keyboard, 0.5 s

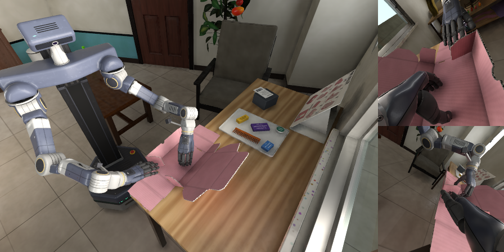R -257 828 481, 10 99 11, 69 -14 71, 29, tips 56 104 74, 26 143 97, 4 153 102, -18 145 97, -40 122 86. L -47 824 610, 1 100 0, 17 0 99, 66, tips 15 -7 125, 21 -87 125, 4 -87 125, -12 -88 122, -27 -90 109. Base. Camera 1621, -2 70 71, 100 2 0

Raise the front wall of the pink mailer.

R> d19 w27 q2 L> z2 thumb 1 0 -1
